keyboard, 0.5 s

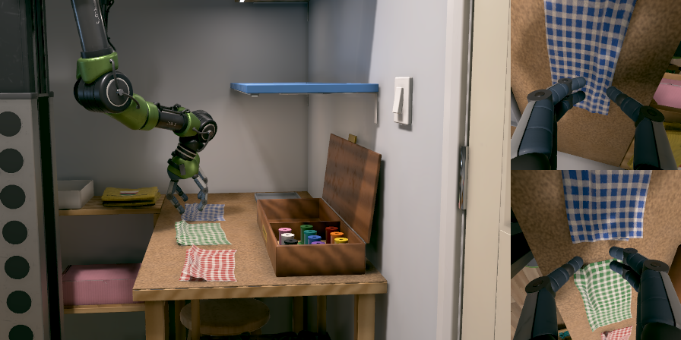R -191 363 1827, 17 99 2, 98 -17 8, 38, tips 0 -27 146, 12 27 146, -12 27 147. L -204 362 2013, 17 99 1, -98 17 -9, 29, tips 0 24 145, 12 -23 147, -12 -22 147. Base. Camera 410, 0 14 99, 100 1 0

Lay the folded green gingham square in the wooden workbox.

R> r4 s108 j2 z2 L> a5 r4 s107 j2
